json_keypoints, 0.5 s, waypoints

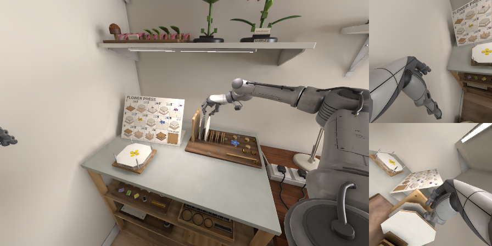R 709 -488 210, 41 8 -91, 62 71 34, 17, tips 16 34 135, 25 67 135, 7 67 135, -11 43 72. L 602 298 306, 0 0 -100, -100 0 0, 104, tips 9 10 133, 25 -112 135, 6 -113 135, -11 -113 131. Base. Head -27 30. Camera 136 -42 558, 77 -39 -51, -45 -89 0
{"right": {"points": [659.7, -498.1, 319.2, 697.1, -501.2, 203.8, 719.9, -475.4, 216.3], "thumb": [15.8, 34.1, 134.7], "index": [25.4, 66.9, 135.3], "middle": [6.8, 66.9, 135.2], "ring": [-10.6, 43.4, 71.6]}, "left": {"points": [602.5, 297.9, 425.6, 540.4, 298.2, 305.8, 664.1, 298.1, 305.5], "thumb": [8.8, 9.9, 133.1], "index": [24.9, -112.5, 134.8], "middle": [6.5, -112.6, 135.3], "ring": [-11.4, -113.3, 131.3]}, "base": [0.0, 0.0, 0.000], "head": [-0.467, 0.528]}

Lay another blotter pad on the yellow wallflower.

{"right": {"points": [669.4, -527.2, 294.6, 714.0, -526.2, 181.7, 737.5, -502.8, 197.1], "thumb": [15.6, 34.3, 134.1], "index": [25.3, 66.3, 134.8], "middle": [6.4, 66.4, 135.6], "ring": [-10.6, 43.3, 71.8]}, "left": {"points": [602.6, 297.7, 425.7, 540.5, 298.0, 305.8, 664.2, 298.0, 305.5]}}
